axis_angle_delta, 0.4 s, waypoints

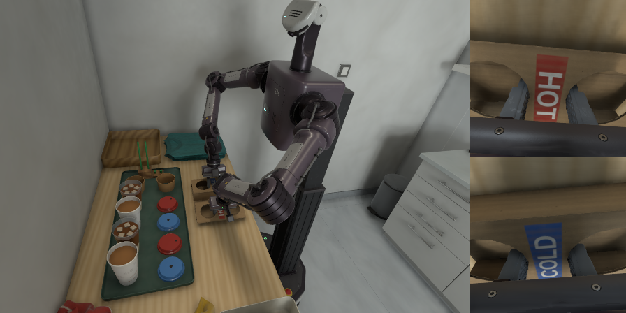R 314 -99 21, 0 37 -93, -100 0 0, 38. L 314 43 18, 0 -39 -92, 100 0 0, 38. Base. Camera 515 817 838, -25 -80 -55, -97 24 9

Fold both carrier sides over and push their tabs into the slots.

right position: 0.0 0.6 -0.1; rotation: 0.43 -0.85 0.32 0.3; gripper: 3.5
left position: 0.0 -0.1 -0.1; rotation: 0.24 0.25 0.94 0.1; gripper: 3.4
base: 0.0 0.0 0.0
